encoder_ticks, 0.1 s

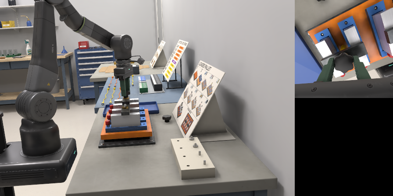R joints -44 22 97 0 61 64, 396 236 154, 0 0 -100, -34 -94 0, 41. Torso joints 455. Base. Camera 449 -1183 454, 3 97 -23, 100 -4 -6
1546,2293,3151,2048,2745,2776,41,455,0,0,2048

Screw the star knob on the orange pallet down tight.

1544,2291,3153,2047,2746,3079,30,455,0,0,2048
